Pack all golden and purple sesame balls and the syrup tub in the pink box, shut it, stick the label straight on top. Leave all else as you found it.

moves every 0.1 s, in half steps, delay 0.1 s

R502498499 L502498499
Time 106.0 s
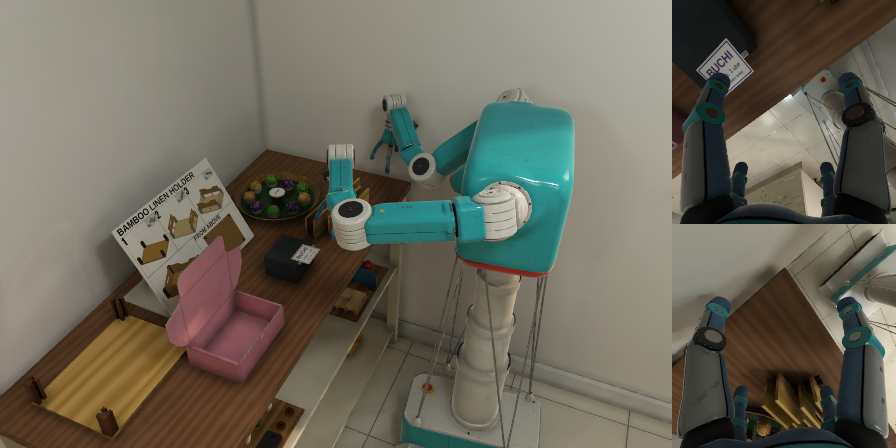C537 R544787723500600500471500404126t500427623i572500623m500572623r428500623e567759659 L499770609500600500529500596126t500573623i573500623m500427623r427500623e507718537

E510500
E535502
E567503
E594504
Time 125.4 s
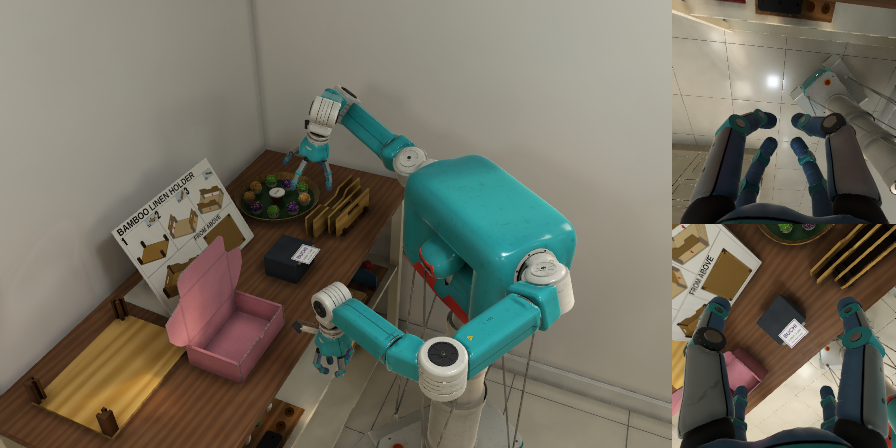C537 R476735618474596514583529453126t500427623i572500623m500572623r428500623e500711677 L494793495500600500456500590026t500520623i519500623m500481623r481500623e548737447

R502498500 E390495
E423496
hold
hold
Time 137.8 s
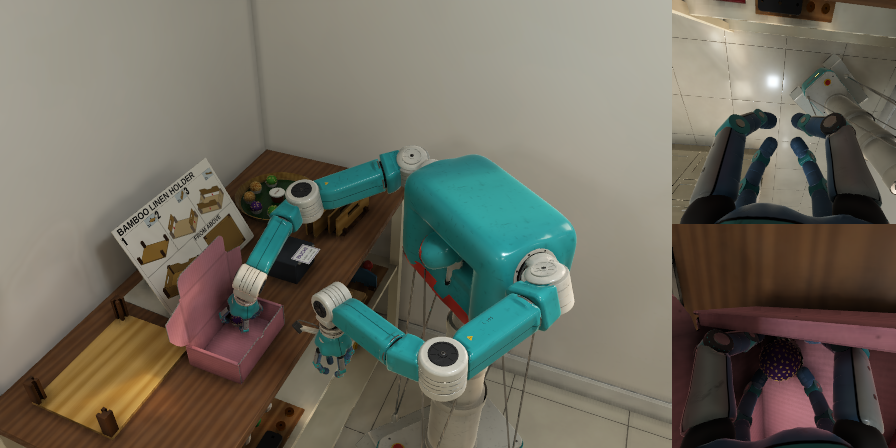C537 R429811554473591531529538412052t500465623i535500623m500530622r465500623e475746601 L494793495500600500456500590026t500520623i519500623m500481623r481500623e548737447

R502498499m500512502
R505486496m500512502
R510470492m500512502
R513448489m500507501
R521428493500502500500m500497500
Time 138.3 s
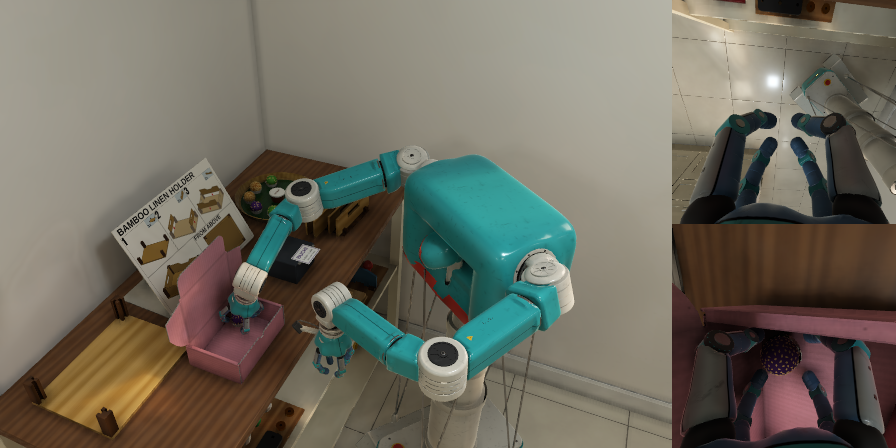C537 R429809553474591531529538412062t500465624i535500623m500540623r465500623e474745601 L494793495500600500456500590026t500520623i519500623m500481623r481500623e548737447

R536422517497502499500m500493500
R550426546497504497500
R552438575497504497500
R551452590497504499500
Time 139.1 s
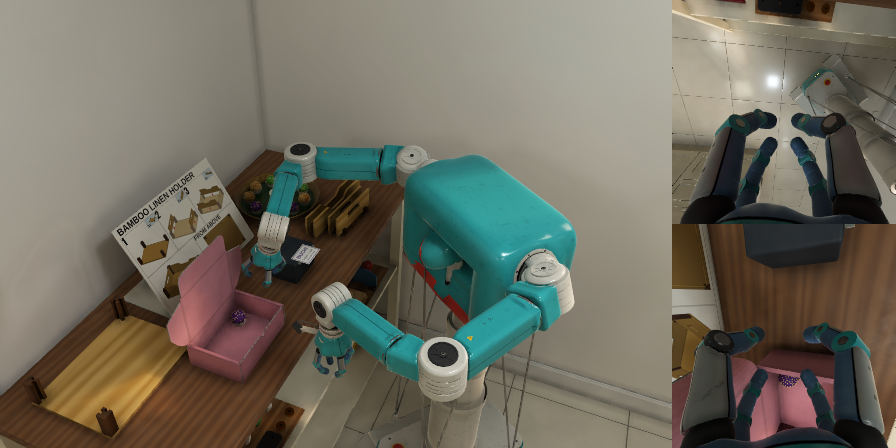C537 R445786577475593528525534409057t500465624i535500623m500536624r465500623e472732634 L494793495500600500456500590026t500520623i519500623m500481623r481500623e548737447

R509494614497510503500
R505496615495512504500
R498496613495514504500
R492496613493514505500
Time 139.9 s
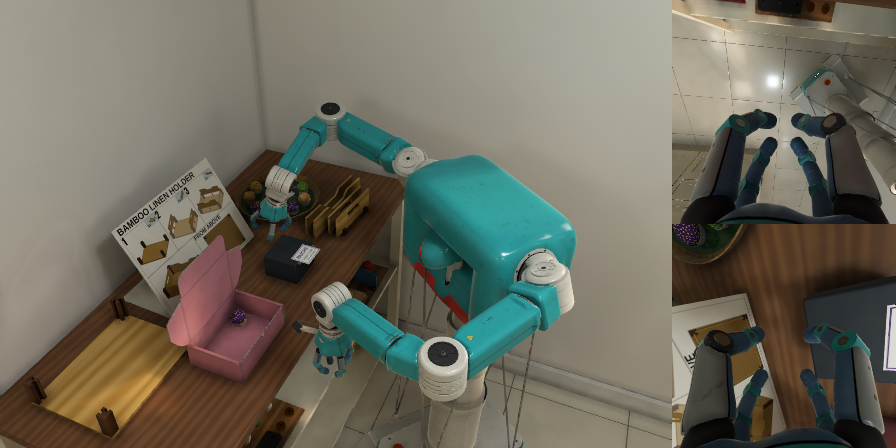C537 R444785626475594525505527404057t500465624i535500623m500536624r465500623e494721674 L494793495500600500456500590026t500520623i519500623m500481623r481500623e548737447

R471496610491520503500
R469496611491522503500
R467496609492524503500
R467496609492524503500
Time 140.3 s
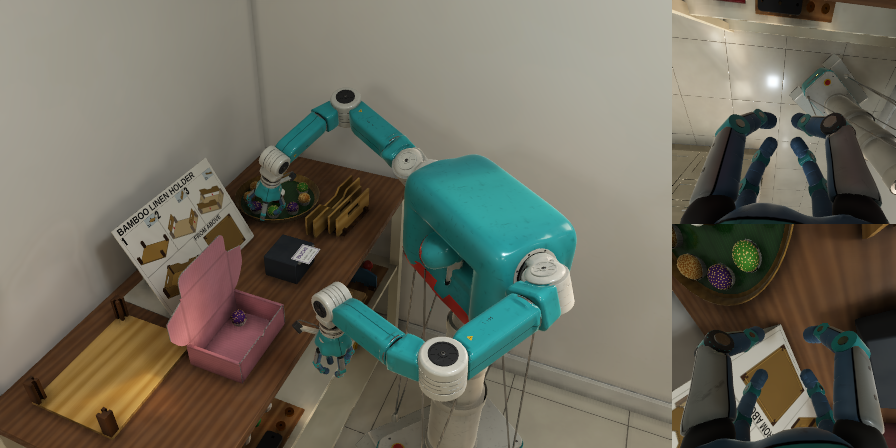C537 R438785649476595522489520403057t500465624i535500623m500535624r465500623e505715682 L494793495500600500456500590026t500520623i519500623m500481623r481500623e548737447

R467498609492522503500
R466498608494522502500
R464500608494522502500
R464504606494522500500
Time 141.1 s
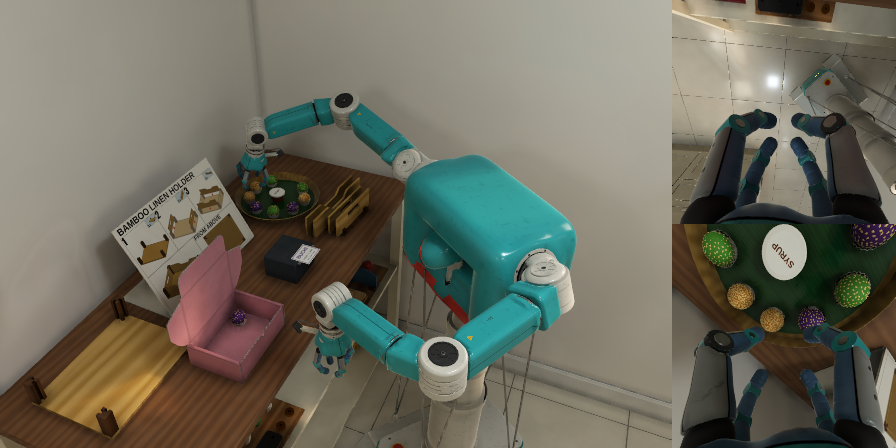C537 R423788694482596519458510410057t500465624i535500623m500535624r465500623e504719683 L494793495500600500456500590026t500520623i519500623m500481623r481500623e548737447

R493524515
R499508504
hold
hold
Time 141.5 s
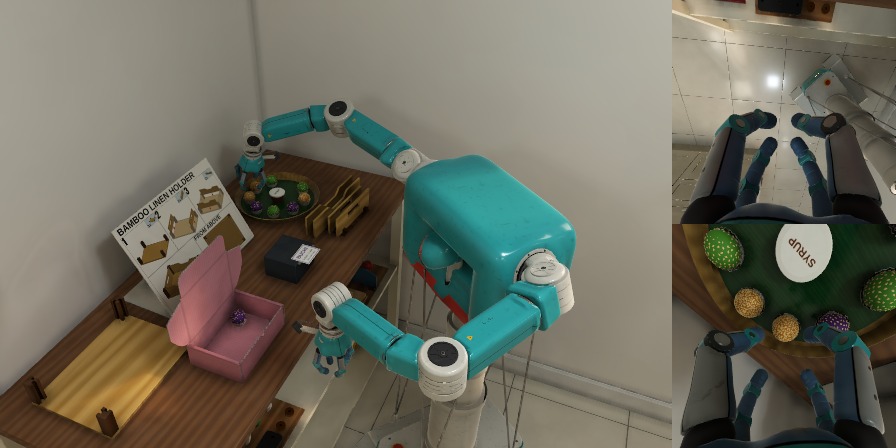C537 R421793699483596520456510411057t500465624i535500623m500535624r465500623e501724681 L494793495500600500456500590026t500520623i519500623m500481623r481500623e548737447

R496520506
R491546512e478526487
R488564515
R488564513
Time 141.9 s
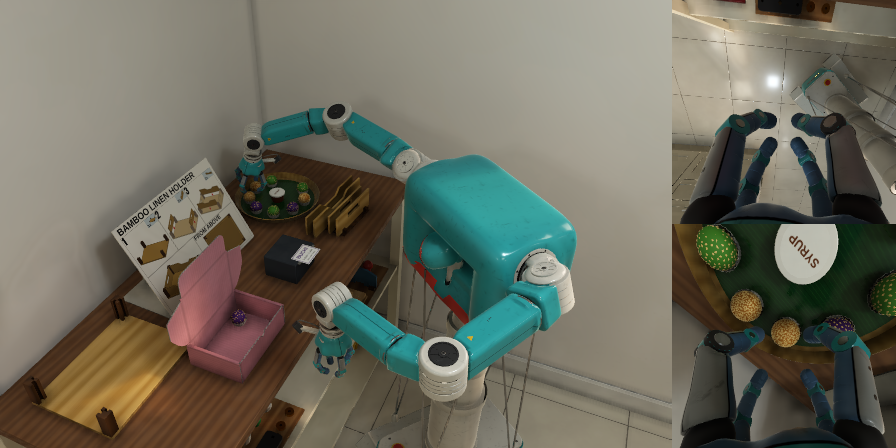C537 R420799700483596520456511411057t500465624i535500623m500535624r465500623e499727680 L494793495500600500456500590026t500520623i519500623m500481623r481500623e548737447

R493556511498502501500
R496540508
R499520504
hold
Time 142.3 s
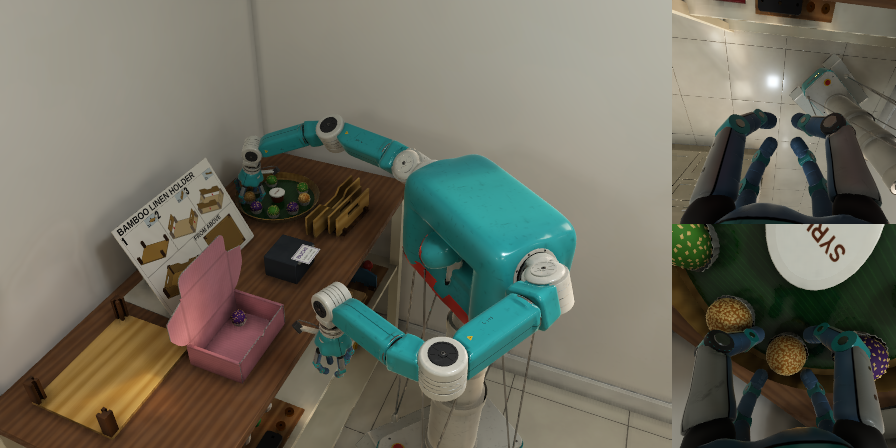C537 R418811702483597519455510411057t500465624i535500623m500535624r465500623e495735676 L494793495500600500456500590026t500520623i519500623m500481623r481500623e548737447

hold
Rt500505500i495500500m500495500r504500500
Rt500513500i487500500m500487500r512500500
Rt500513500m500487500r512500500
Rt500503499i496500499m500495499r503500499
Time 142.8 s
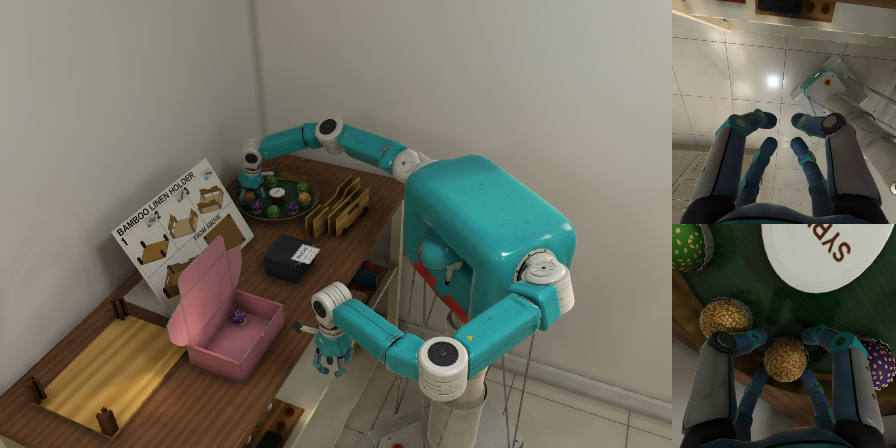C537 R418812702483597519455510411047t500471624i530500624m500531624r469500623e494736676 L494793495500600500456500590026t500520623i519500623m500481623r481500623e548737447

Rt500506498i491500497m500490497r509500498
Rt500507498i490500497m500490497
Rm500491497r508500498
Ri494500498
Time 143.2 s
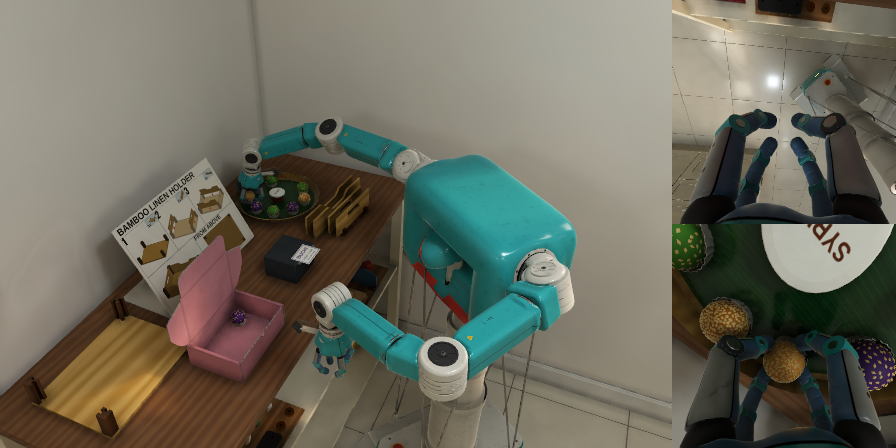C537 R418812702483597519455510411031t500478623i522500622m500523623r477500623e494736676 L494793495500600500456500590026t500520623i519500623m500481623r481500623e548737447

Ri494500498r506500498
Rt500504498m500493498
hold
R502494499m500494498
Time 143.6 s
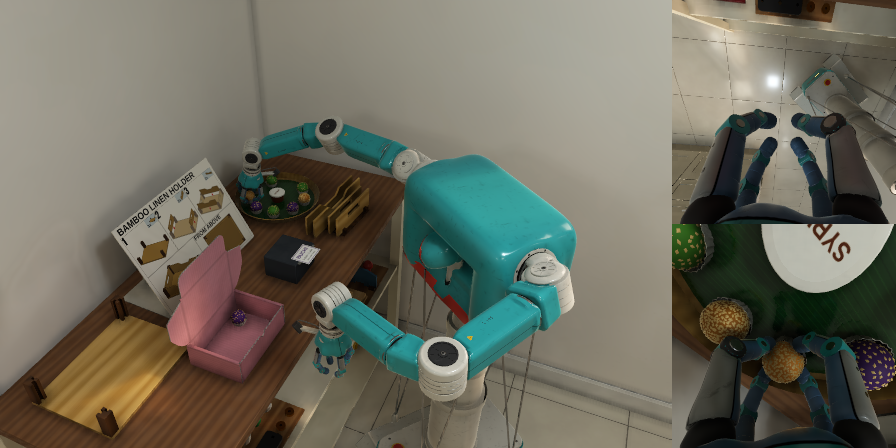C537 R418812702483597519455510411029t500479623i521500622m500521622r479500622e494736676 L494793495500600500456500590026t500520623i519500623m500481623r481500623e548737447

R502482499
R502464499500498500500
R507448485500494500500
R513442466500490500500
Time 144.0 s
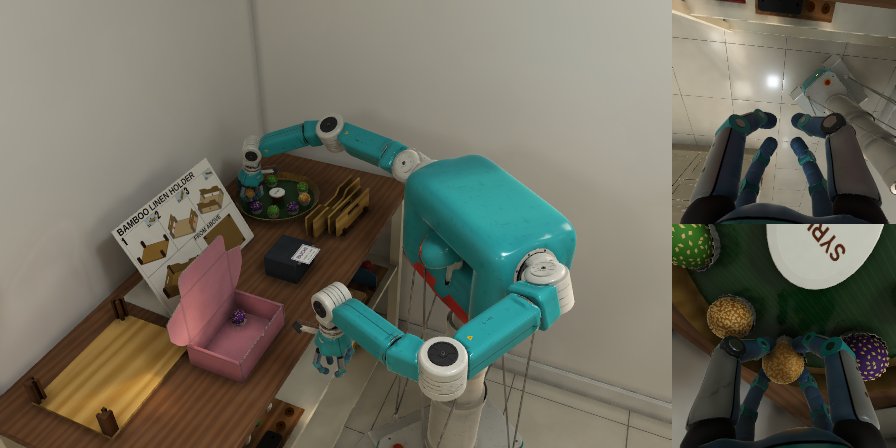C537 R418808702483597519455510411028t500480622i521500622m500521623r479500622e495734677 L494793495500600500456500590026t500520623i519500623m500481623r481500623e548737447

R524450436500484500500
R530462413500476500500
R535472401500472500500
R537478395497474499500
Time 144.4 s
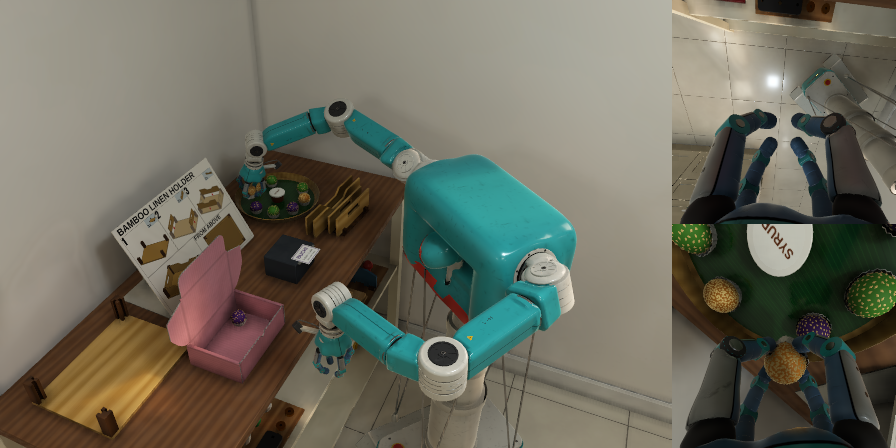C537 R422798689480596517466510406028t500480622i521500622m500521622r479500622e502723682 L494793495500600500456500590026t500520623i519500623m500481623r481500623e548737447

R537480395497474499500
R535482396498476501500
R535482396499476503500
R535482396499478503500
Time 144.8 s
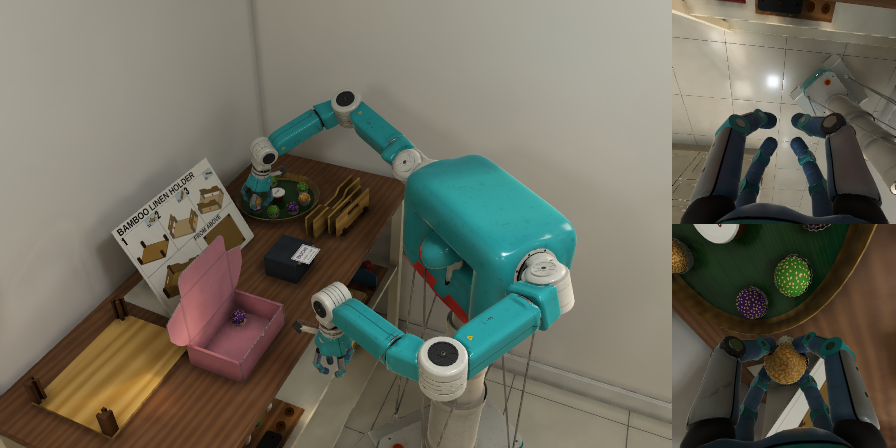C537 R430794667477597513485509402028t500480622i521500622m500521622r479500622e506717684 L494793495500600500456500590026t500520623i519500623m500481623r481500623e548737447

R535482396501480502500
R533484395501480502500
R530484394499480503500
R528484394499480503500
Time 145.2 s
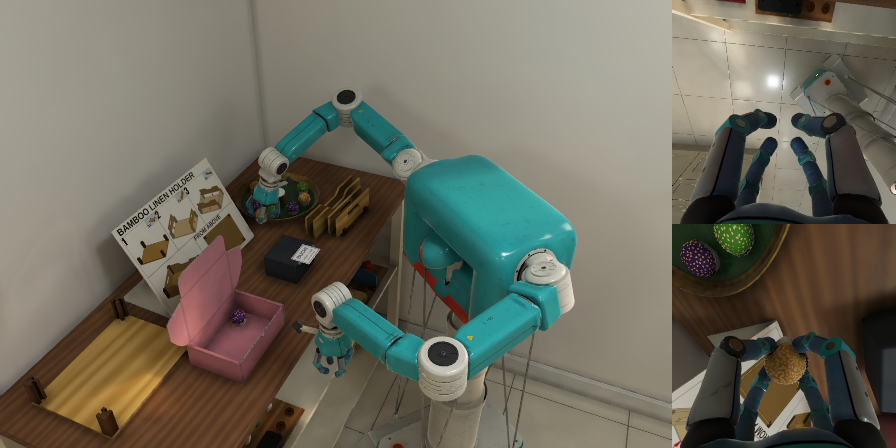C537 R436791647474596510498509400028t500480622i520500622m500521622r479500622e505716683 L494793495500600500456500590026t500520623i519500623m500481623r481500623e548737447

R526484393499482503500e463514473
R523484392499482503500
R521486391499482504500
R519488391499484504500
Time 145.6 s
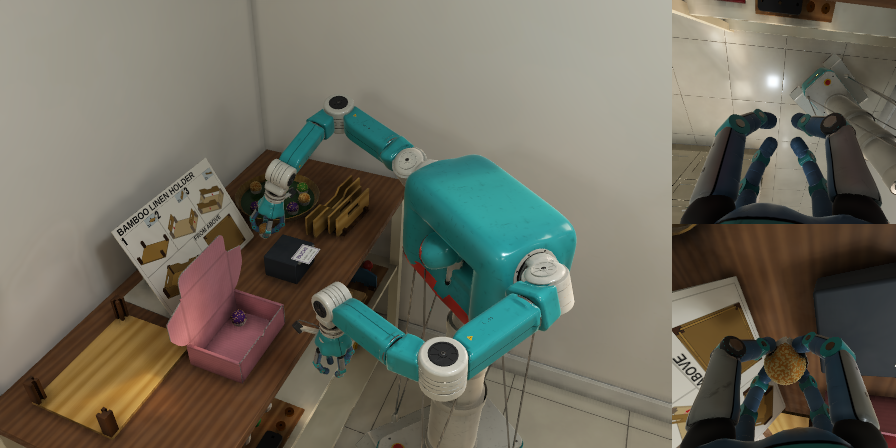C537 R442788621470595505514509401028t500480622i520500622m500521622r479500622e498720677 L494793495500600500456500590026t500520623i519500623m500481623r481500623e548737447

R512488392499484503500
R508488391499484503500
R503490390499484504500
R500490392499484504500e449522416
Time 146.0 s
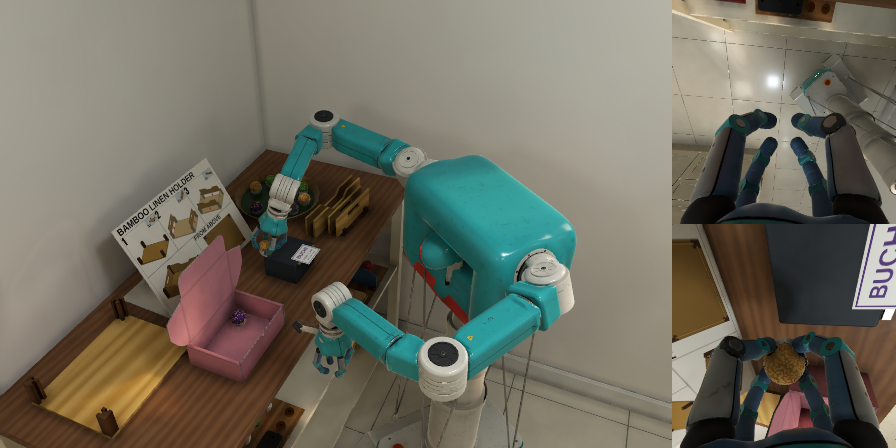C537 R445786597467595500526509404028t500480622i520500622m500521622r479500622e486726666 L494793495500600500456500590026t500520623i519500623m500481623r481500623e548737447

R495490391499484504500e455514414
R489490391499486504500
R483492392499488503500
R477492394497488503500
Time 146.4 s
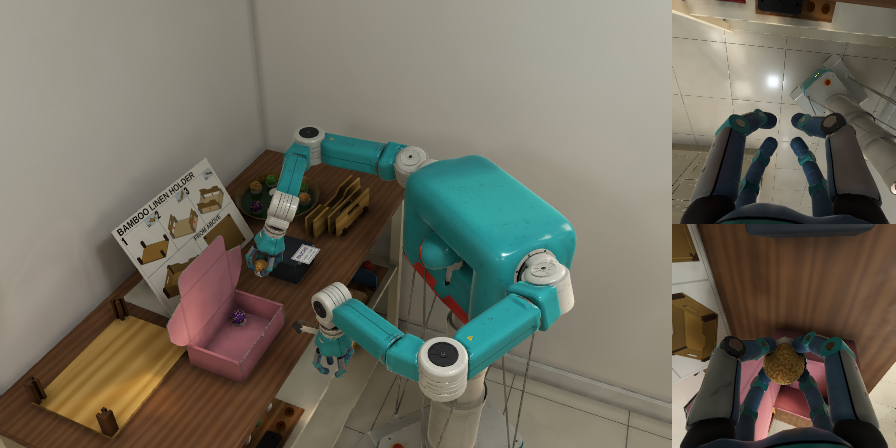C537 R443784574465593497536510407028t500480622i520500622m500521622r479500622e476730647 L494793495500600500456500590026t500520623i519500623m500481623r481500623e548737447

R471492396497490503500
R466492398497490503500
R460494400497492503500
R454496402497494503500
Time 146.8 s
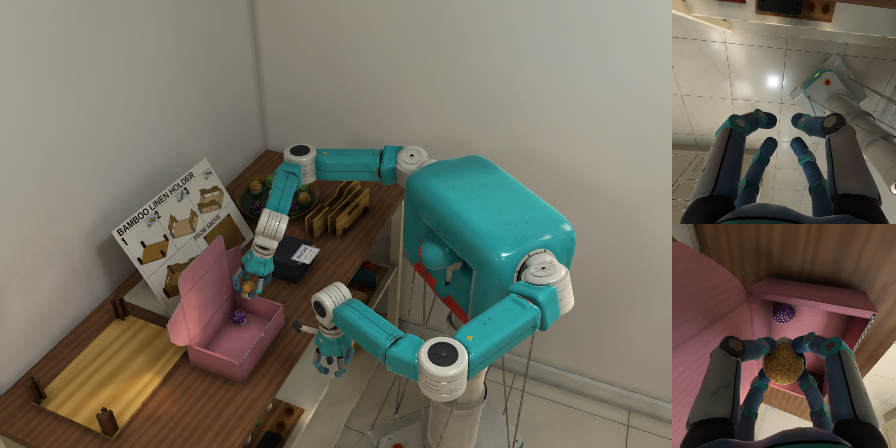C537 R437783551464593493543510410028t500480622i520500622m500521622r479500622e471733626 L494793495500600500456500590026t500520623i519500623m500481623r481500623e548737447

R453500411497494503500
R455506421497496503500
R463520445497498503500
R475530471
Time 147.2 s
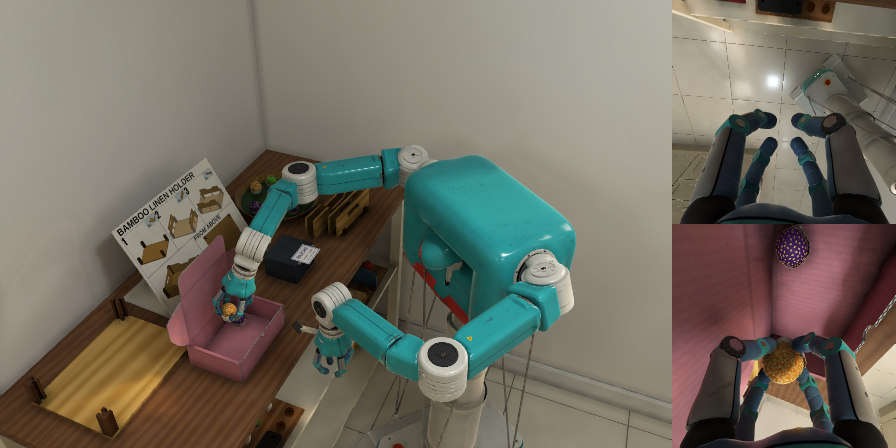C537 R427784531463592490546509412028t500480622i520500622m500521622r479500622e472735605 L494793495500600500456500590026t500520623i519500623m500481623r481500623e548737447

R486522490
hold
hold
hold
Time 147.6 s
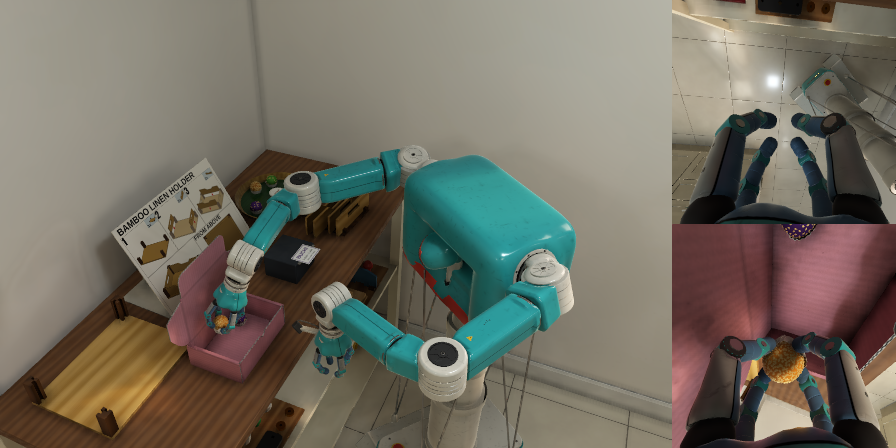C537 R423789527462592489547509412028t500480622i520500622m500521622r479500622e474737599 L494793495500600500456500590026t500520623i519500623m500481623r481500623e548737447

hold
hold
R501496502
hold
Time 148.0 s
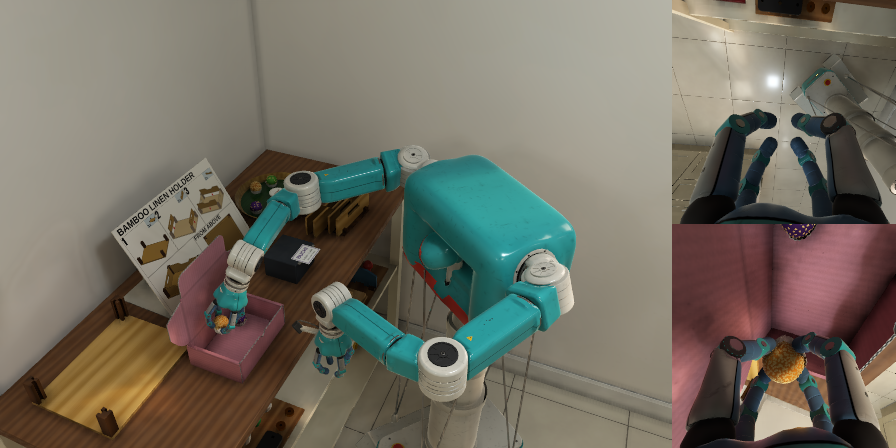C537 R423789527462592489547509412028t500480622i520500622m500521622r479500622e474737599 L494793495500600500456500590026t500520623i519500623m500481623r481500623e548737447

hold
hold
R497518499
R490540495
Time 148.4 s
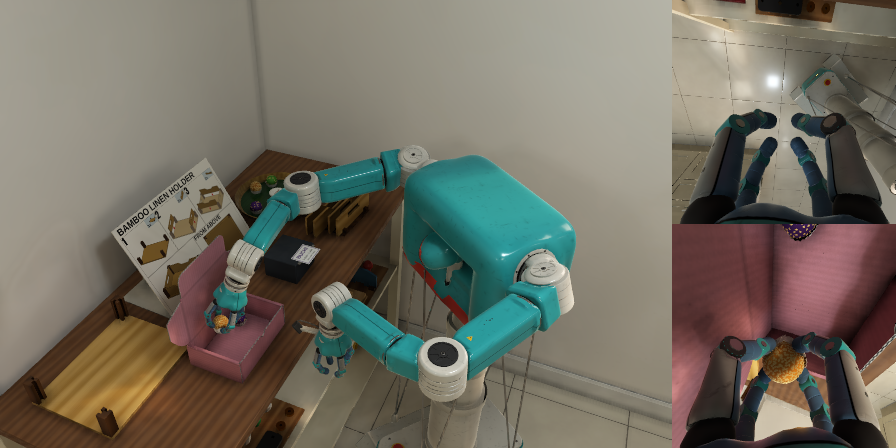C537 R423789527462592489547509412028t500480622i520500622m500521622r479500622e474737599 L494793495500600500456500590026t500520623i519500623m500481623r481500623e548737447

R485560493
R482566492
R483566493
R483556495
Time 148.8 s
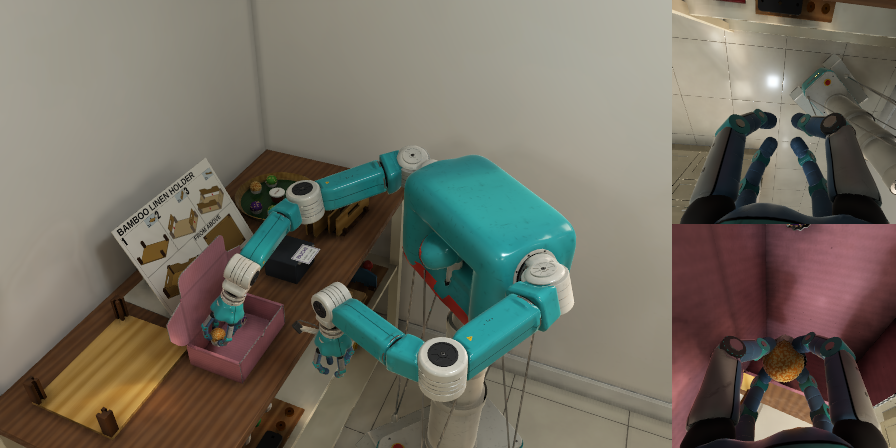C537 R419800526462592489547509412028t500480622i520500622m500521622r479500622e476743594 L494793495500600500456500590026t500520623i519500623m500481623r481500623e548737447

R489540498
R493528498
R497512499
hold
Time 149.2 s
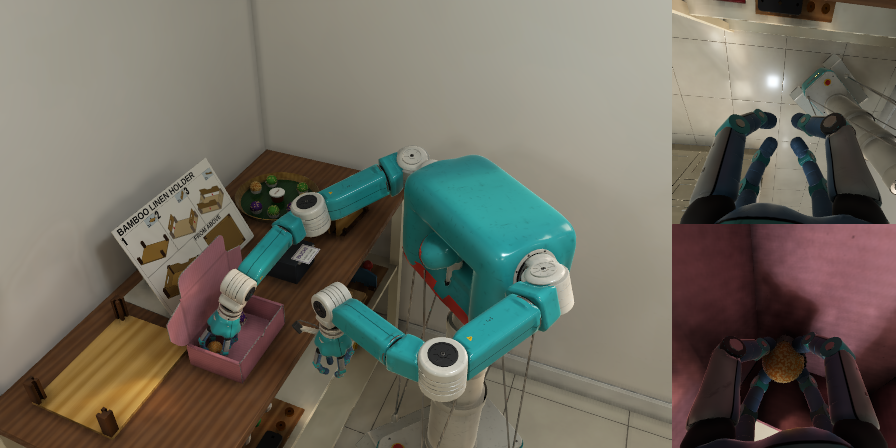C537 R416811525462592489547509412028t500480622i520500622m500521622r479500622e480748588 L494793495500600500456500590026t500520623i519500623m500481623r481500623e548737447

hold
hold
hold
hold
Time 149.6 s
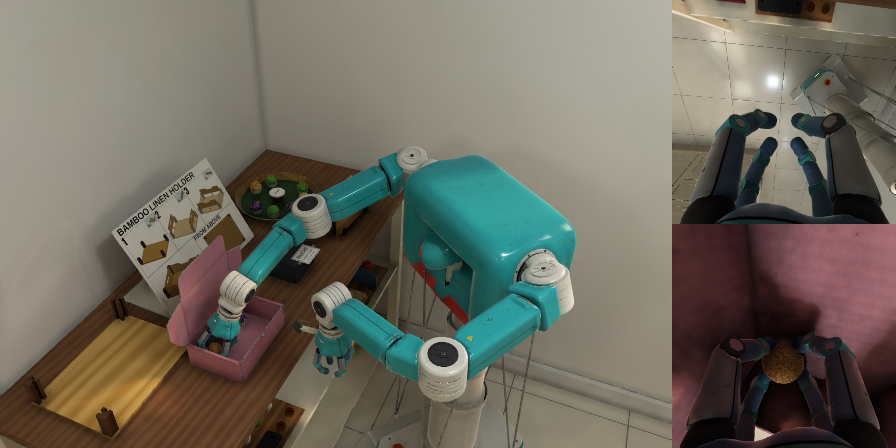C537 R416811525462592489547509412027t500480622i520500622m500521622r479500622e480748587 L494793495500600500456500590026t500520623i519500623m500481623r481500623e548737447

hold
hold
hold
Rt500502500i496500499m500496499r503500499
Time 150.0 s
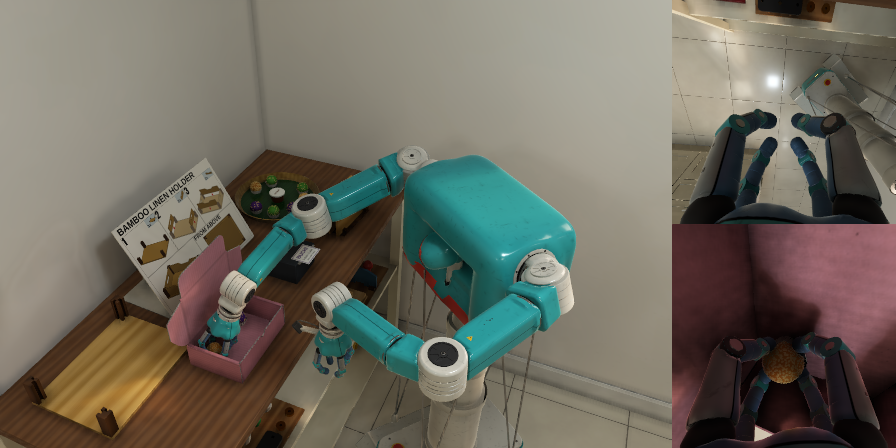C537 R416811525462592489547509412027t500480622i520500622m500521622r479500622e480748587 L494793495500600500456500590026t500520623i519500623m500481623r481500623e548737447

Rt500495500i504500500m500503500r497500500
Rt500488501i511500501m500511501r489500501
Rt500487500i513500500m500513500r488500500
Rt500490500i511500500m500511500r490500500
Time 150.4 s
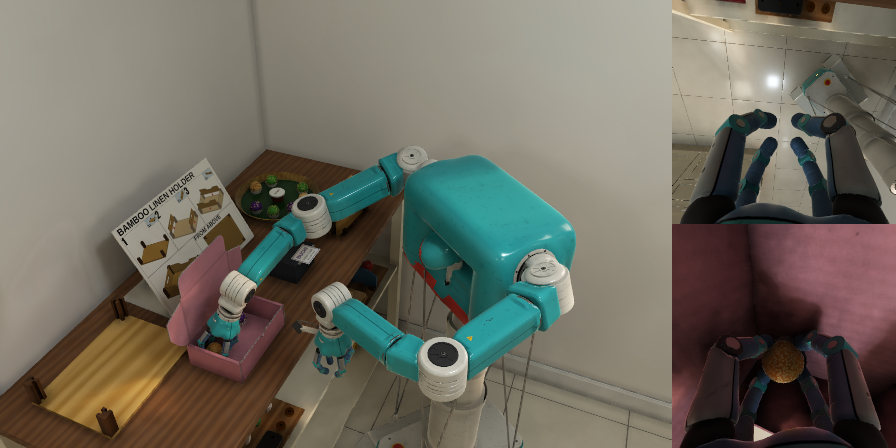C537 R416811525462592489547509412038t500474623i525500623m500525623r474500623e480748587 L494793495500600500456500590026t500520623i519500623m500481623r481500623e548737447

R503498501t500496500i510500500m500506500r495500500
Ri509500501
Ri508500501
R505492502i508500502
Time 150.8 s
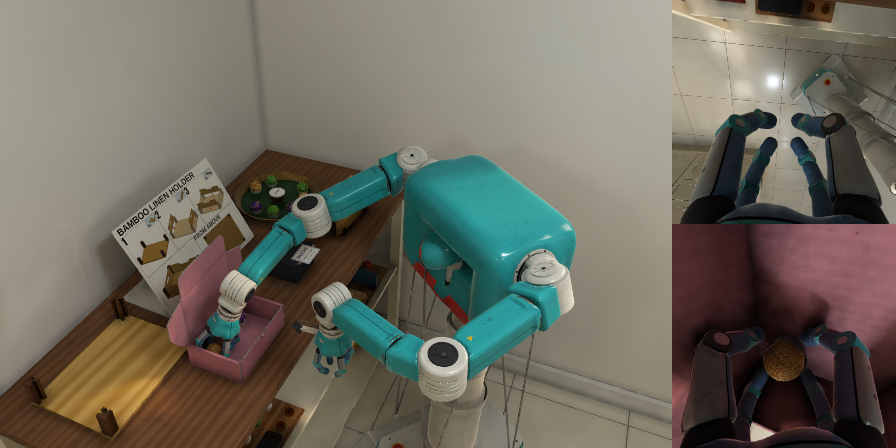C537 R416811524462592489547509412056t500465623i532500622m500535623r466500623e480748588 L494793495500600500456500590026t500520623i519500623m500481623r481500623e548737447

R508480504i509500502
R513460506
R518440508i499500500
R530434523i496500500
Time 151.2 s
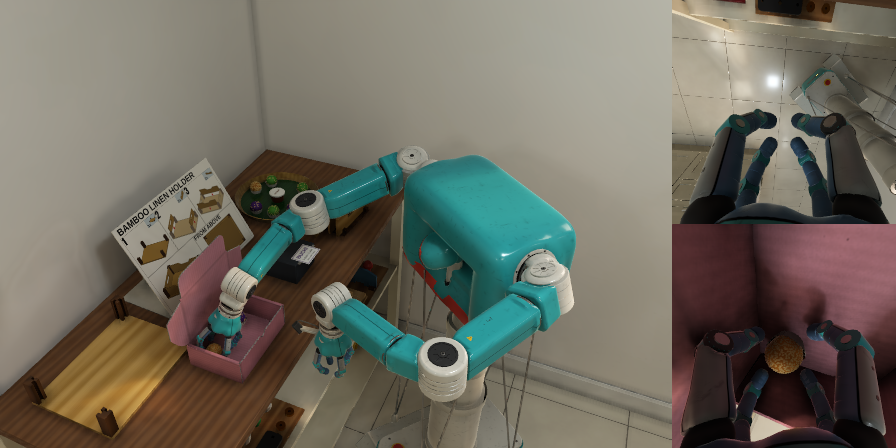C537 R417808525462592489547509412056t500465623i539500624m500535623r466500623e478746591 L494793495500600500456500590026t500520623i519500623m500481623r481500623e548737447

R545438548i495500499
R553446572
R558456585501500497500
R558466590i499500500e491474605
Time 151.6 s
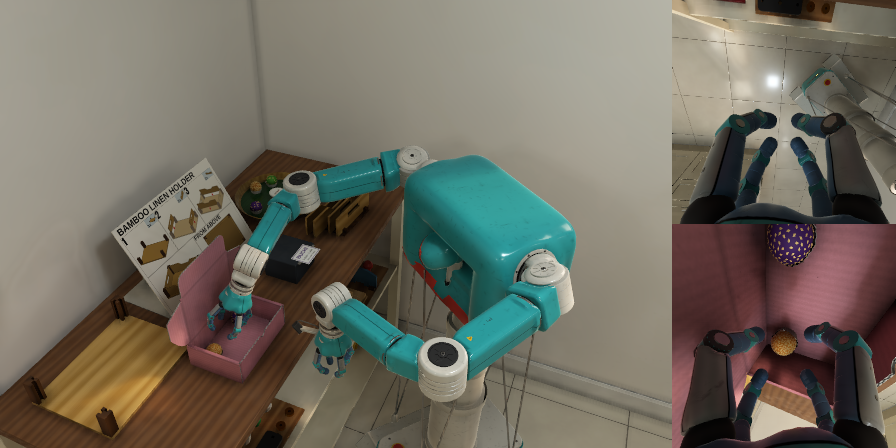C537 R426794534461591489547509412056t500465623i535500623m500535623r466500623e472740608 L494793495500600500456500590026t500520623i519500623m500481623r481500623e548737447

R553472594501502497500
R548476600503504497500
R544478601503504497500
R537480604503504497500
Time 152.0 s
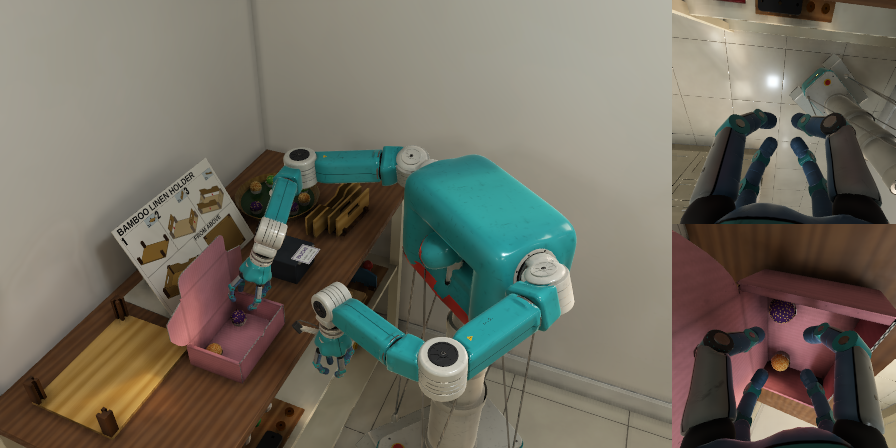C537 R437789554462592490546509411056t500465623i535500623m500535623r466500623e472735631 L494793495500600500456500590026t500520623i519500623m500481623r481500623e548737447

R531484606503504497500
R528486607505506496500
R523488606505506496500
R517490608505508496500
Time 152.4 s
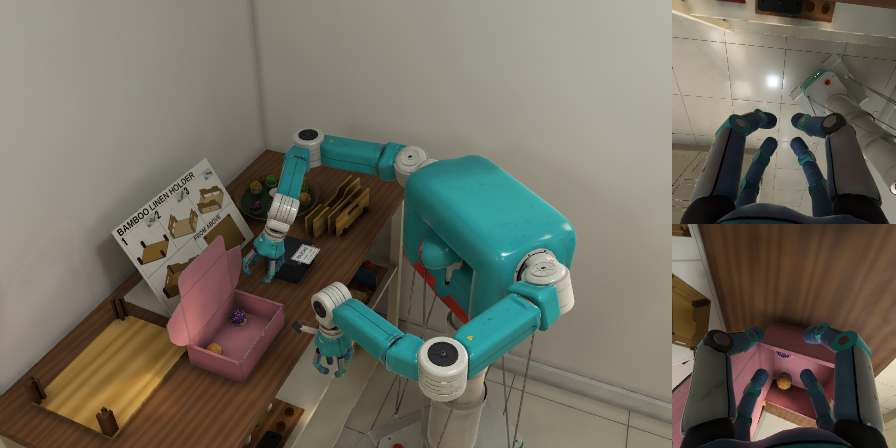C537 R443786573463593492543510410056t500465623i535500623m500535623r466500623e478731651 L494793495500600500456500590026t500520623i519500623m500481623r481500623e548737447

R511492609505508496500e552462581
R507494610505508496500
R505494609505508496500
R500496608505510496500
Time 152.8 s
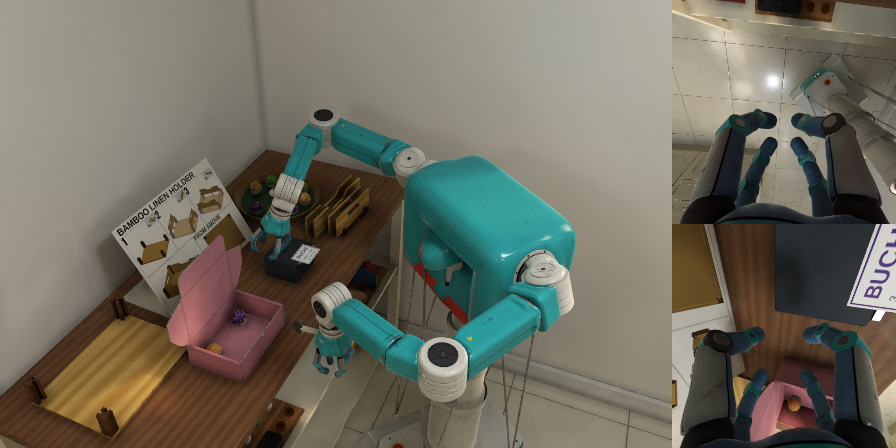C537 R446784600466594498538512408056t500465623i535500623m500535623r466500623e489723669 L494793495500600500456500590026t500520623i519500623m500481623r481500623e548737447

R495496610503510497500
R490496610503510497500
R488498608504510494500
R485500607504512494500
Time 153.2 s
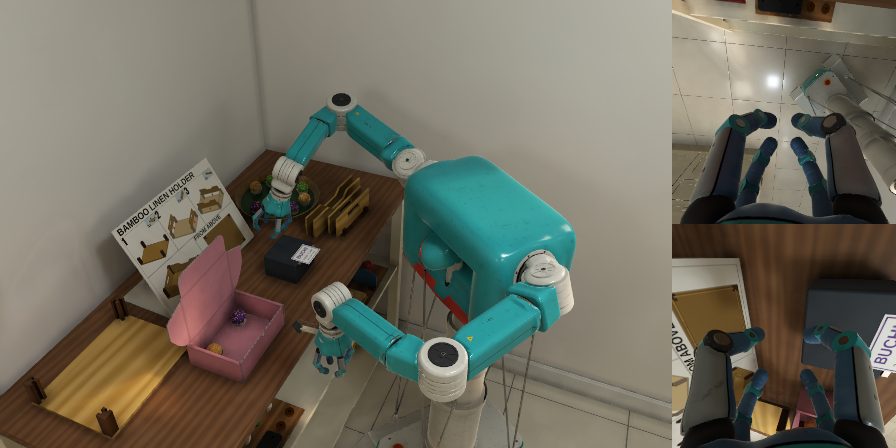C537 R446784620468595503532514406056t500465623i535500623m500535623r466500623e502716680 L494793495500600500456500590026t500520623i519500623m500481623r481500623e548737446

R483500608505512496500
R481498609505510496500
R479498607504510494500
R478500605504512494500
